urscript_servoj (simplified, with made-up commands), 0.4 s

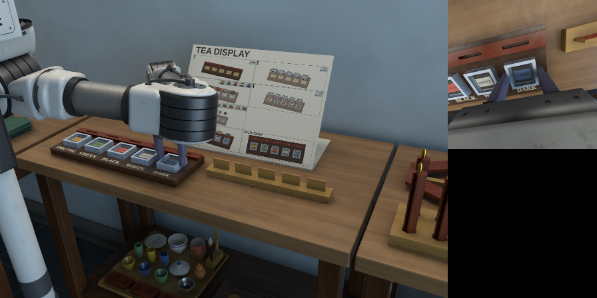R joints 79 88 -101 134 81 -84 48, 571 -66 845, 0 0 -100, 15 -99 0, 57. Torso joints 654. Base. Camera -129 -781 1377, 70 54 -46, 59 -80 -4
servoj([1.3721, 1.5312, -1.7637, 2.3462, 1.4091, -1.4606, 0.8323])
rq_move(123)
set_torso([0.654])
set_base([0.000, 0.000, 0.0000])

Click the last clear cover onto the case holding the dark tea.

servoj([1.3732, 1.5342, -1.7559, 2.3482, 1.4160, -1.4638, 0.8319])
rq_move(151)
set_base([0.000, 0.000, -0.0001])
